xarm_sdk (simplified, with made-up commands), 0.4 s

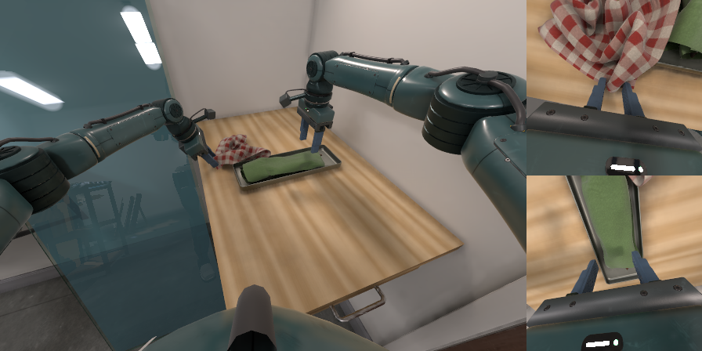R 635 -160 913, 2 0 -100, 95 30 2, 61. L 659 143 837, 21 -38 -90, -95 -29 -10, 30. Base. Head -2 42. Camera 113 -3 1252, 74 -3 -67, -4 -100 0
right.set_servo_cartesian([635.2, -159.8, 913.2, 178.7, 0.1, 107.3])
right.set_gripper_position(469)
left.set_servo_cartesian([659.4, 142.9, 837.4, -173.6, -25.0, -75.7])
left.set_gripper_position(234)
base.move(0.0, 0.0, 0.0)
head.move(-2.1, 41.9)

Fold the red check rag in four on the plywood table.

right.set_servo_cartesian([635.4, -160.0, 913.3, 178.7, 0.1, 107.3])
left.set_servo_cartesian([659.6, 143.1, 837.6, -173.5, -25.1, -75.7])
left.set_gripper_position(157)
base.move(-0.1, 0.2, 0.0)
